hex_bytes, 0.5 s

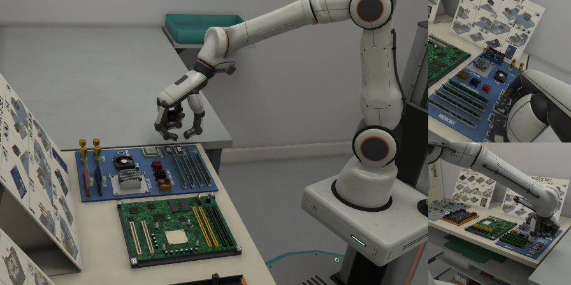R -14 739 1298, 13 97 -21, -94 6 -33, 4, tips 25 48 154, 25 85 157, 9 61 102, -14 58 91, -31 56 81. Base. Camera 791, 5 49 87, 99 -11 0

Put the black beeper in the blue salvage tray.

8277FB796800800800F648017E18267FC82782680580880C8018028108017F181B800800800
